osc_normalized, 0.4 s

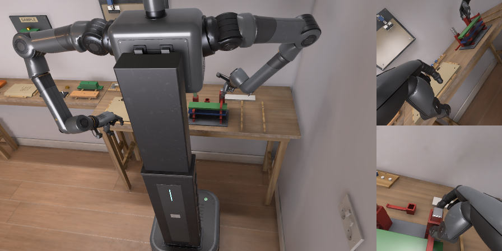R 395 -217 940, 4 39 -92, 97 -23 -6, 18, tips 17 21 123, 25 66 125, 6 45 64, -14 43 56. L 102 304 943, 30 -7 -95, -86 41 -30, 32, tips 17 -13 123, 26 -79 125, 6 -44 75, -13 -40 67. Base. Camera -735 -212 1772, 72 13 -68, 11 -99 -7

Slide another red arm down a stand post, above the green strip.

[-0.004, -0.041, 0.103, 0.000, 0.000, 0.000, 0.08, 0.001, -0.098, 0.001, 0.009, 0.107, 0.000, 0.000, -0.007, 0.061, 0.001, -0.019, 0.059, 0.000, 0.000, 0.000, 0.000, 0.000, 0.000, 0.34, 0.000, 0.000, 0.000, 0.000, 0.000, 0.000, 0.000, 0.000, 0.000, 0.000, 0.000, 0.000, 0.000, 0.000, 0.000]
